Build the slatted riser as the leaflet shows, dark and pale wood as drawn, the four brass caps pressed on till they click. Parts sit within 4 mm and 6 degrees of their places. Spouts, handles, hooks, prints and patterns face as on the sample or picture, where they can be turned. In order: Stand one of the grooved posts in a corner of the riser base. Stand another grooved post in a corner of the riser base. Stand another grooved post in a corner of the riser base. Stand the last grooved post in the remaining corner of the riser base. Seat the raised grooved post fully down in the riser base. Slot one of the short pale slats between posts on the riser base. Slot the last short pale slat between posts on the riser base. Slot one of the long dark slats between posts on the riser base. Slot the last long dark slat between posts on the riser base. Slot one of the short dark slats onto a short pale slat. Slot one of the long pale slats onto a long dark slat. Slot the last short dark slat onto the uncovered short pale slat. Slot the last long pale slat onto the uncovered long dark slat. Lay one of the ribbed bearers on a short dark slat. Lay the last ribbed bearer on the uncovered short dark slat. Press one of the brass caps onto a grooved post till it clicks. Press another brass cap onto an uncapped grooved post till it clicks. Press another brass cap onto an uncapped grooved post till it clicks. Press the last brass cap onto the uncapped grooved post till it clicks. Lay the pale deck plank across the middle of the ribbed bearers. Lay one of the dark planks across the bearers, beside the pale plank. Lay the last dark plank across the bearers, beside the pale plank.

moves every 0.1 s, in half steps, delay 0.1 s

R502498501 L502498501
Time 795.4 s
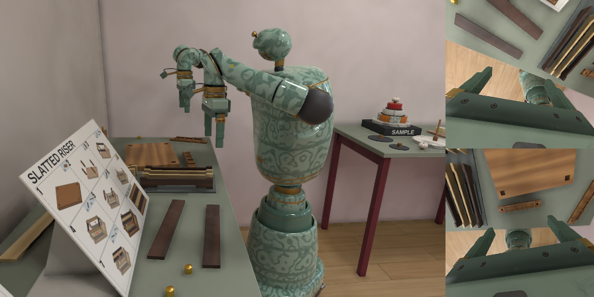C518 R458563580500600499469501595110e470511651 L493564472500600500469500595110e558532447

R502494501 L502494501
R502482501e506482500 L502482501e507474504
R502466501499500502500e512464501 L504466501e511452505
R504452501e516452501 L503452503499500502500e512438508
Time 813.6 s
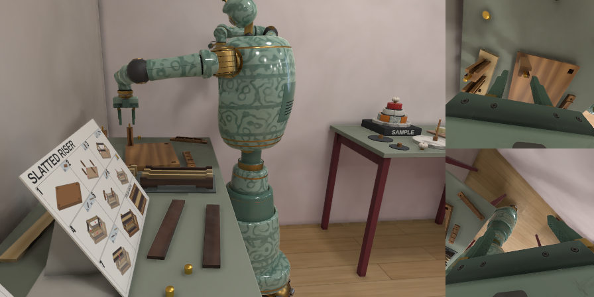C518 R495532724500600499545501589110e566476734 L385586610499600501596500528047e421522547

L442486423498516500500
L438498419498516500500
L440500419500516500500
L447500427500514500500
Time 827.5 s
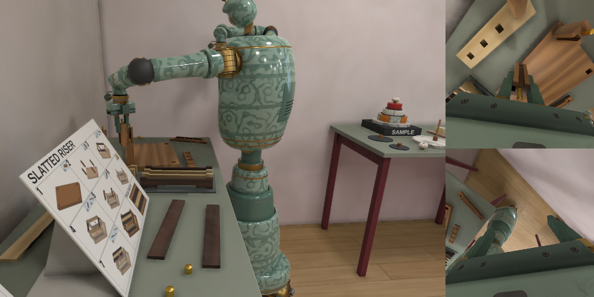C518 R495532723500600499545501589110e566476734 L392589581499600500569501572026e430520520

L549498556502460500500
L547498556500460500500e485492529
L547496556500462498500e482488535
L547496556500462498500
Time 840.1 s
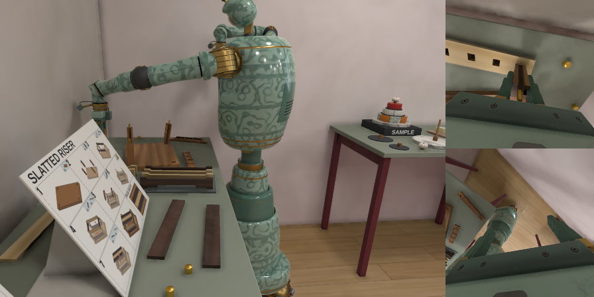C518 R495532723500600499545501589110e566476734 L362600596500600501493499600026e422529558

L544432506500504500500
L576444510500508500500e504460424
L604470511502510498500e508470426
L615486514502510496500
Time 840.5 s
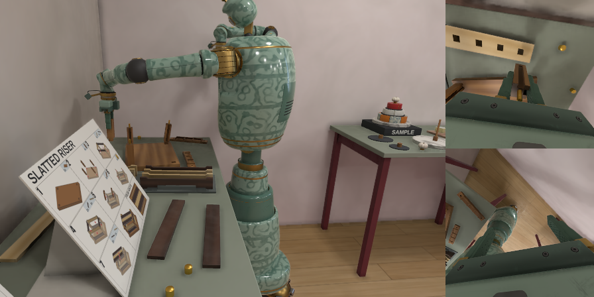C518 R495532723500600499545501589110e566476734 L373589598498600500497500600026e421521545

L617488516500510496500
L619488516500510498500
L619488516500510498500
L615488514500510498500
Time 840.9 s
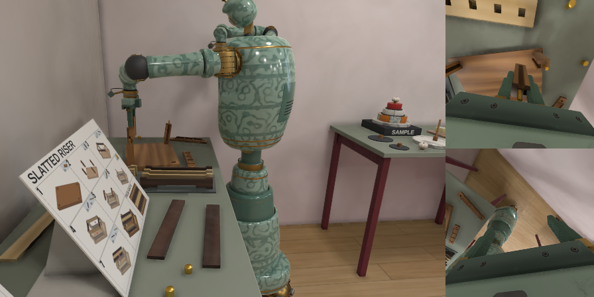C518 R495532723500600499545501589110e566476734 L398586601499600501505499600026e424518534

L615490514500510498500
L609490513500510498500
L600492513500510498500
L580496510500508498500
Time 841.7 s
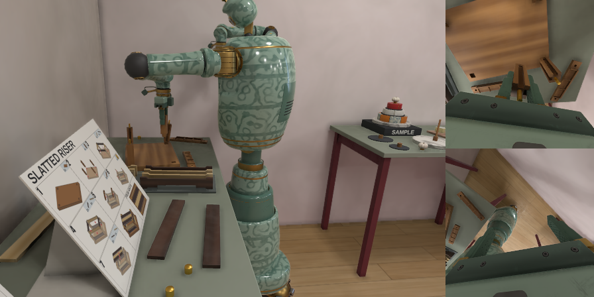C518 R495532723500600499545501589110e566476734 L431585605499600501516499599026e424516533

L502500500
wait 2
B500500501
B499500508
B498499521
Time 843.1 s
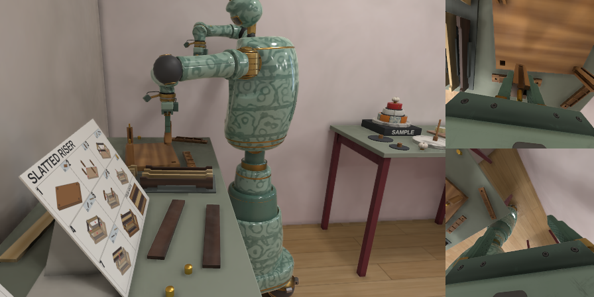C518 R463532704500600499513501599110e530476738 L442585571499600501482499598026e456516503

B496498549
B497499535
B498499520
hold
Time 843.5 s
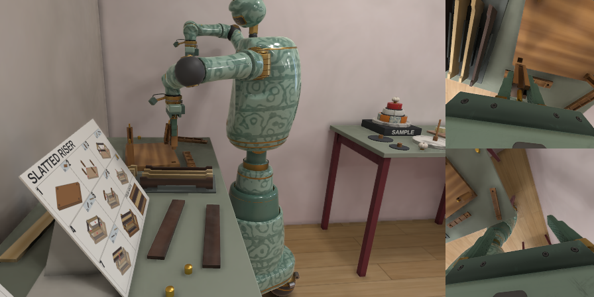C518 R453532693500600499500501600110e512476735 L450585559499600501470499595026e474516492

hold
hold
hold
hold
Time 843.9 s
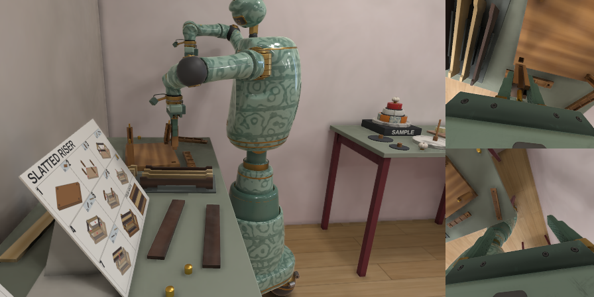C518 R452532693500600499500501600110e511476735 L450585559499600501469499595026e476516491

hold
hold
L498506503
L497514505498502499500
L496518507
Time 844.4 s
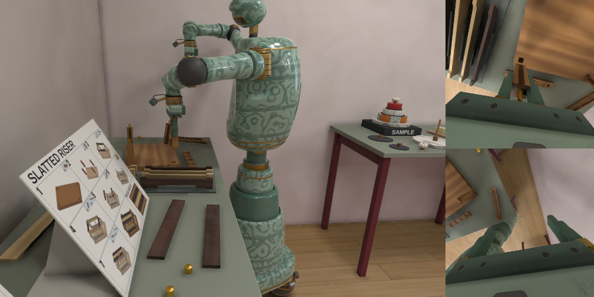C518 R453532693500600499500501600110e511476735 L450586559499600500469499595026e475517492

L496516507500502500500
L497510505
hold
hold
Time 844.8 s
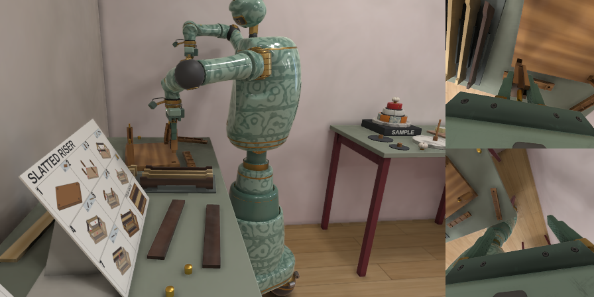C518 R452532693500600499500501600110e511476735 L449589561500600500470500596026e474519494

L500500500
hold
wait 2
L502512501
L501528498
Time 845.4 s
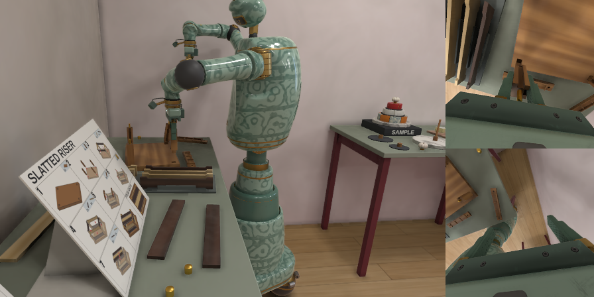C518 R452532693500600499500501600110e511476735 L449589561500600500470500596026e474519494

L501540498
L501544498
L503536499500502500500
L500524500
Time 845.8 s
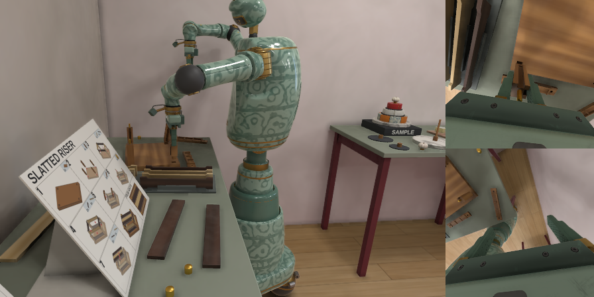C518 R452532693500600499500501600110e511476735 L449597560500600500470500596026e474523494

L500512500500500500500
L502506501
hold
hold
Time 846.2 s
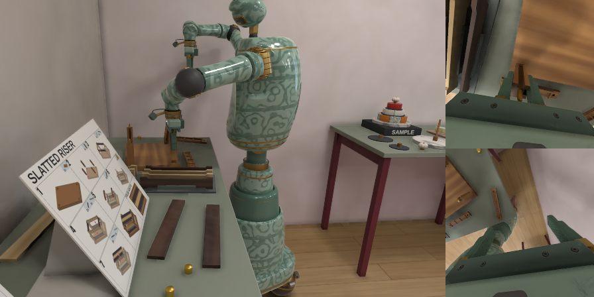C518 R453532693500600499500501600110e511476735 L449600560499600500471500596026e474525495

L503500499
L502496501
L503498502
L503502502
L503504502
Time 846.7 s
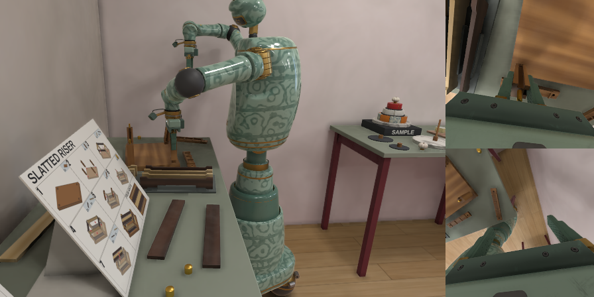C518 R452532693500600499500501600110e511476735 L449600560499600500471500596026e474525495

L503506502
hold
hold
L502498501
L502490501
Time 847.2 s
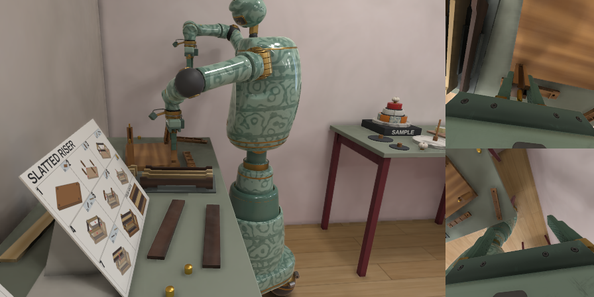C518 R453532693500600499500501600110e511476735 L449600560499600499471501596026e474525495

hold
hold
L500502500
L500508500
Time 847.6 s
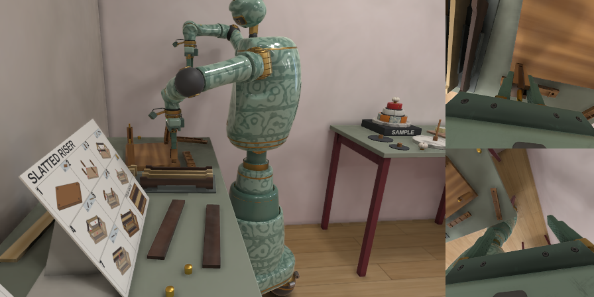C518 R453532693500600499500501600110e511476735 L449599561500600500471500596026e474525495

L500508500
L500508500
hold
hold
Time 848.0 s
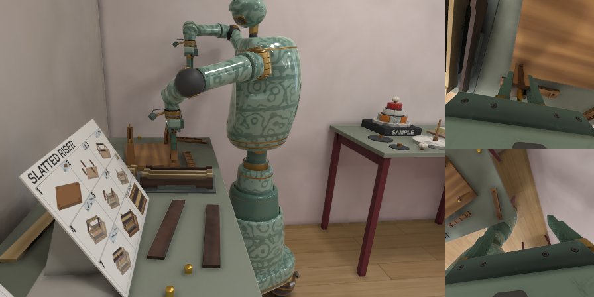C518 R453532693500600499500501600110e511476735 L449600561500600500471500596026e474525495

hold
L501510498
L501514498
L501516498
L501516498
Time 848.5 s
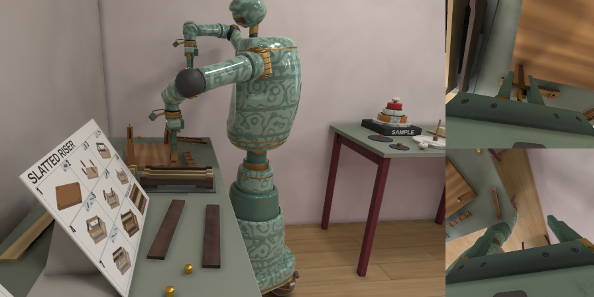C518 R453532693500600499500501600110e511476735 L449601561500600500471500596026e474526495

hold
hold
L501520498
L501526498
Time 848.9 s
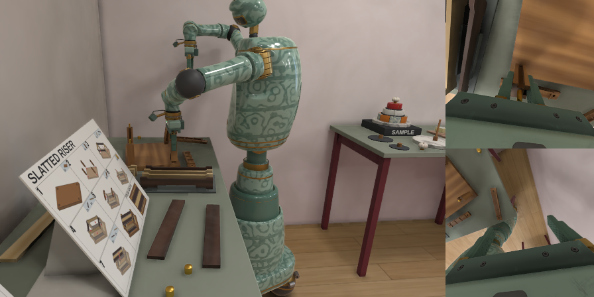C518 R453532693500600499500501600110e511476735 L449601561500600500471500596026e474526495

L501532498
L501534498
L501532498
L503530499
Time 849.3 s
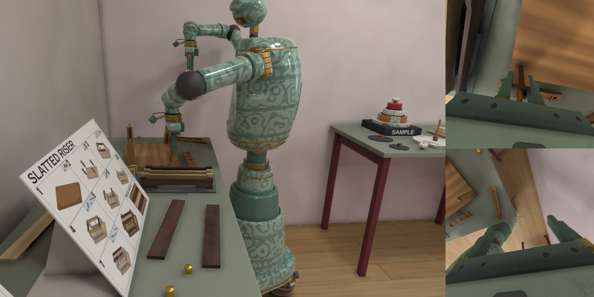C518 R453532693500600499500501600110e511476735 L449604560499600500471500596027e474527496

hold
hold
hold
L503506499
L503492499
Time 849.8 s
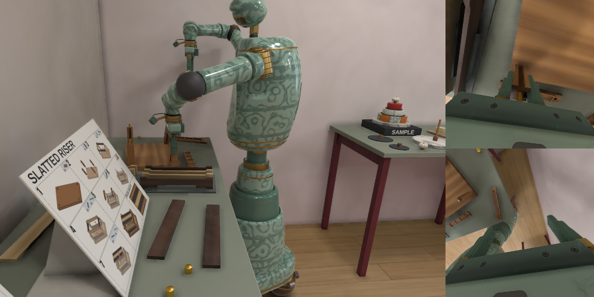C518 R453532693500600499500501600110e511476735 L449604560499600500471500596027e474528496

L503490499
L503490499
hold
hold
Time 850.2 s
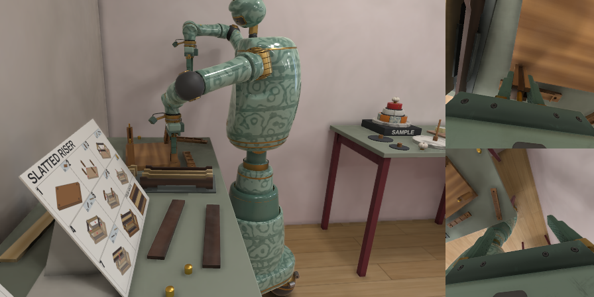C518 R452532693500600499500501600110e511476735 L449604560500600500471500596026e474527495

hold
L500498500500500500521
L502500501
L503502499
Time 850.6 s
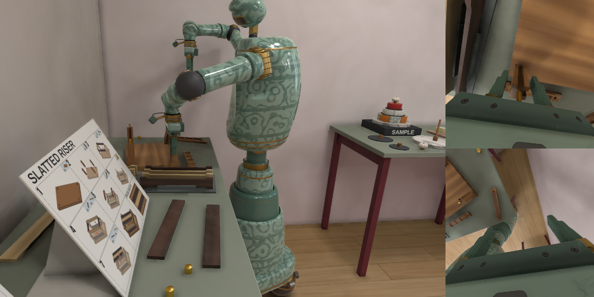C518 R452532693500600499500501600110e511476735 L449604560500600500471500596047e474527495

hold
hold
hold
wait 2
L500486500
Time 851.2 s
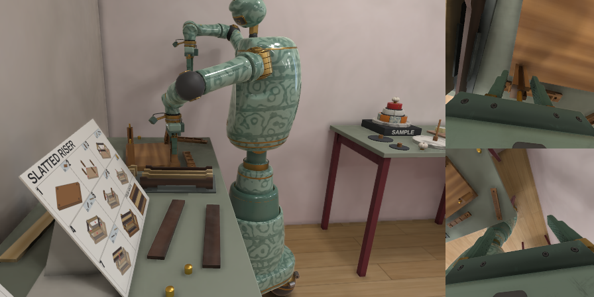C518 R453532693500600499500501600110e511476735 L449604560500600500471500596047e474527495

L500466500
L499438502
L500416504500504500500
L495418520500514500500
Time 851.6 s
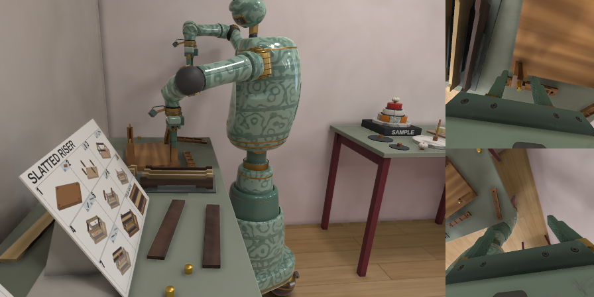C518 R452532693500600499500501600110e511476735 L449594561499600500471500596047e474523494

L490436538500526500500
L486464549498534499500
L484488553498536499500
L484498556500538500500
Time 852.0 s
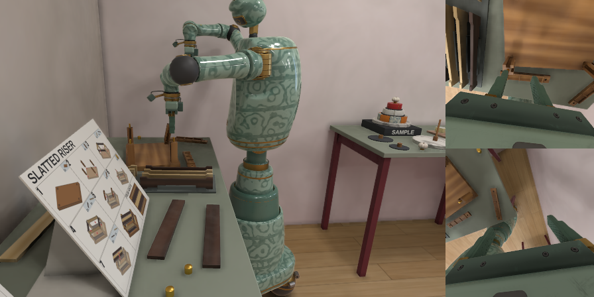C518 R452532693500600499500501600110e511476735 L447583569500600499491500600047e469516499

L485500554500538500500
L486498552500538500500
L485498554502538501500
L484498556502538501500
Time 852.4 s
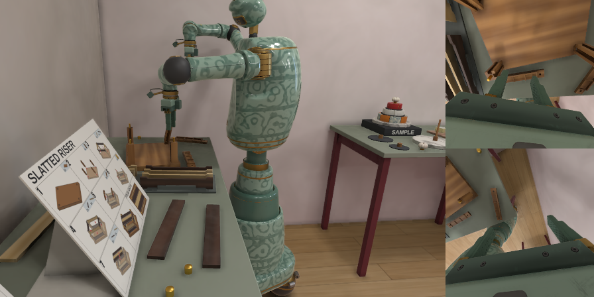C518 R452532693500600499500501600110e511476735 L443583580500600499519501598047e462517510

L484498556500538500524
L485500554500538500500
L485498554502538501500
L485498554502536501500
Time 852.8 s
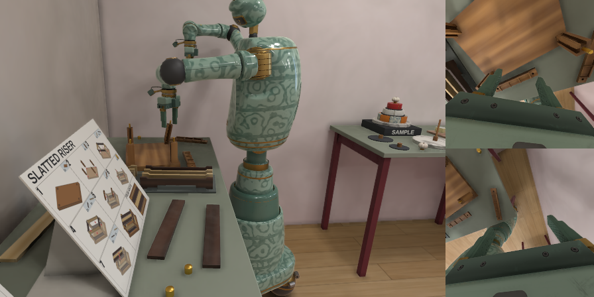C518 R452532693500600499500501600110e511476735 L440583592500600500546500589071e457519521

L485498554500536500500
L485498554500538500500
L485498554502538501500
L485498554502538501500e494518554
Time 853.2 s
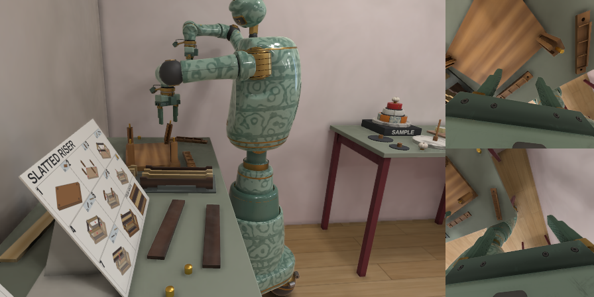C518 R452532693500600499500501600110e511476735 L437582604501600500569500572071e454521532

L485498554499538502500e496518555
L485498554501538503500
L485500554502536501500
L486498549500534500500
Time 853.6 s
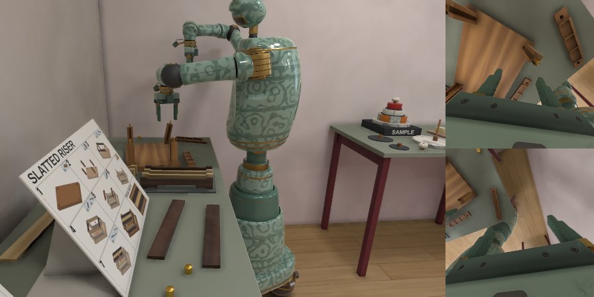C518 R452532693500600499500501600110e511476735 L433582616500600500587500550071e453524544

L489500544500530500500
L493502533502522501500
L495504520501516503500
L496504511
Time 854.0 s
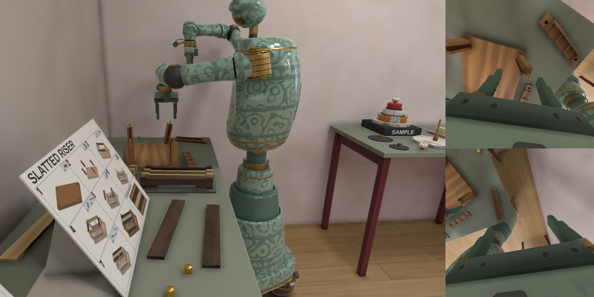C518 R452532693500600499500501600110e511476735 L431583624501600500595500531071e454526555

L498504503
L502502501500500500500
hold
L500500500
hold
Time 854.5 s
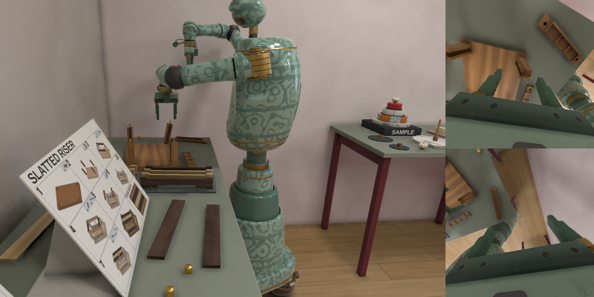C518 R452532693500600499500501600110e511476735 L431583625500600500596500529071e454527556

hold
hold
L504504500500502504484
L509510500499502511500
L512514500498502515500
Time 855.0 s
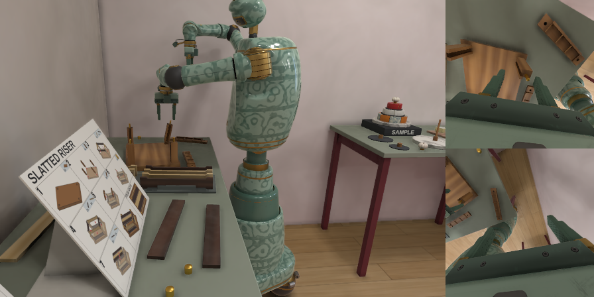C518 R452532693500600499500501600110e511476735 L431584625497600499596503528055e454527556

L513516501497504517500
L513520501496504519500
L511524501498502520500
L504536500499502513500
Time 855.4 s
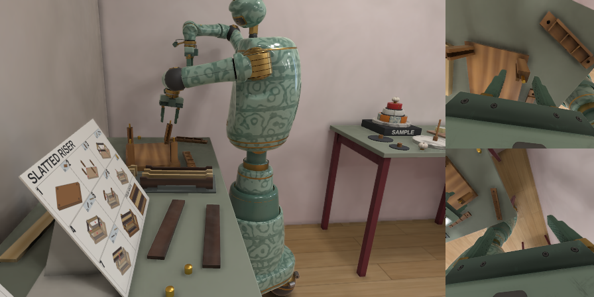C518 R452532693500600499500501600110e511476735 L434588626484599497595516526055e455528555

L498546499499502506500
L494546499
L494536499
L497522498
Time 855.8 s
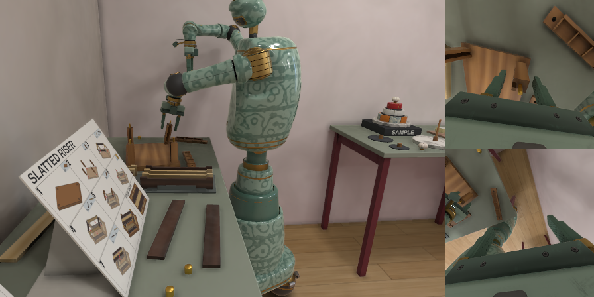C518 R452532693500600499500501600110e511476735 L433598626480598497595520525055e456534556

L498508499
L500502500
hold
hold
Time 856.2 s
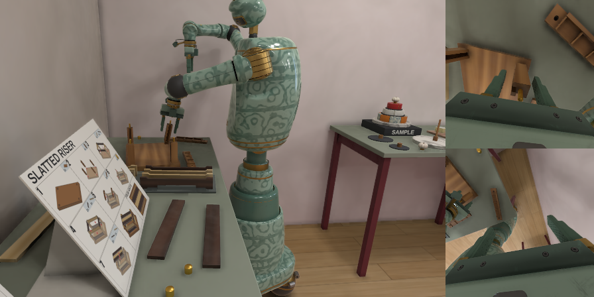C518 R452532693500600499500501600110e511476735 L432600626480598497595520525055e457536556

L500498500500500500460
L500498500500500500460
L500500500499500502460
L501500498499500502490
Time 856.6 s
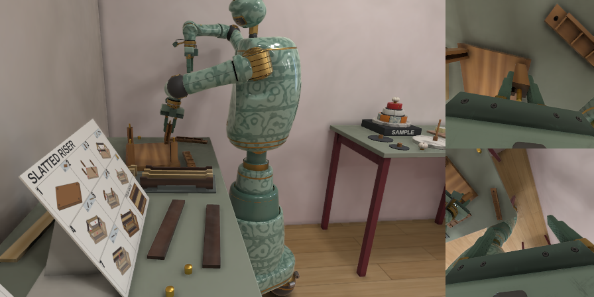C518 R452532693500600499500501600110e511476735 L432600626480598497595520525026e457536556

L501500498500500500490
L500500500500500500490
hold
hold
hold
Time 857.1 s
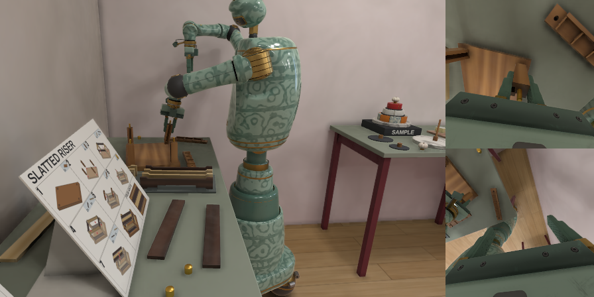C518 R453532693500600499500501600110e511476735 L432600626479598496594521525026e457536557

hold
L498486499501500498500
L497476498503498495500
L495472497503498490500
L495480497502498485500
L492484498503496483500
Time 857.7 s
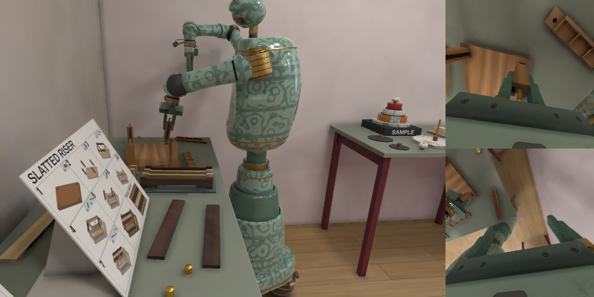C518 R452532693500600499500501600110e511476735 L432596625483599498595517526026e456534556

L493486500503496483500
L494486499502498485500
L496486500502498488500
L498488499502498492500
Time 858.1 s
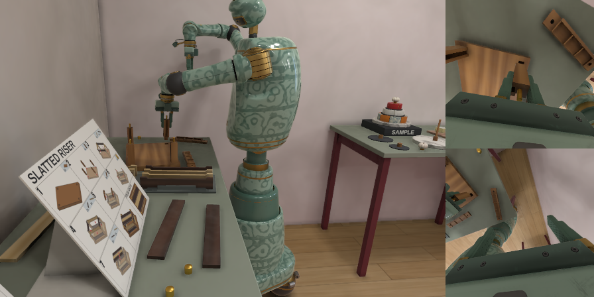C518 R452532693500600499500501600110e511476735 L430593625496600499596504528026e456532557

L500492500
hold
hold
hold
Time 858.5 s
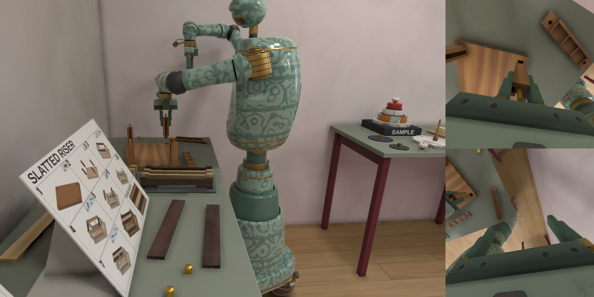C518 R452532693500600499500501600110e511476735 L430592625500600500596500529026e456532557

L501512498
L503526499
L502534501
L502532501
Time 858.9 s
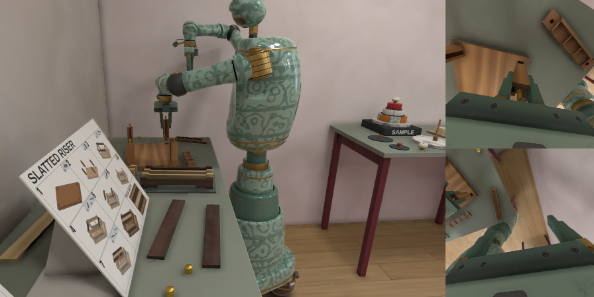C518 R452532693500600499500501600110e511476735 L430595625500600500596500529026e456533557

L501528498
L501522498
L500514500
L500514500
